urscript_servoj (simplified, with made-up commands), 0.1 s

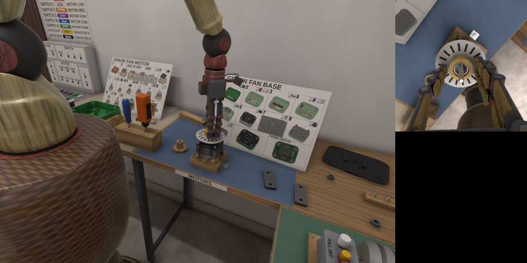R joints 43 9 39 101 0 31 -166, 382 -327 146, -1 0 -100, -84 -54 0, 54. Torso joints 287. Base. Camera -242 -489 484, 83 28 -48, 33 -94 3
servoj([0.7502, 0.1532, 0.6889, 1.7567, -0.0041, 0.5434, -2.8895])
rq_move(151)
set_torso([0.287])
set_base([0.000, 0.000, 0.0000])

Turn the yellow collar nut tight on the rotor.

servoj([0.7504, 0.1530, 0.6888, 1.7566, -0.0039, 0.5433, -2.8881])
rq_move(182)
